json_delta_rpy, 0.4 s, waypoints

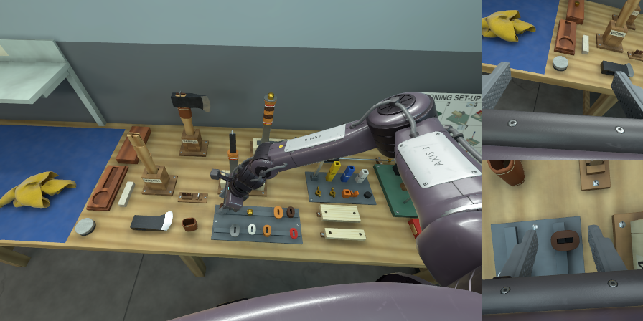R 486 -30 67, 13 45 -89, 96 -28 0, 54. L 265 542 304, 88 -24 -42, -22 -97 10, 110. Base. Head -13 52. Camera 127 -14 761, 60 -14 -79, -22 -97 0

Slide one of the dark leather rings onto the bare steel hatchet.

{"right": {"position": {"x": 1.6, "y": -1.0, "z": -35.9}, "rotation": {"roll": -0.1, "pitch": 0.1, "yaw": 0.5}}, "left": {"position": {"x": -0.1, "y": -0.2, "z": 0.2}, "rotation": {"roll": 0.1, "pitch": -0.1, "yaw": 0.0}}, "base": {"forward": -0.2, "left": 0.1, "turn_left": 0.0}}
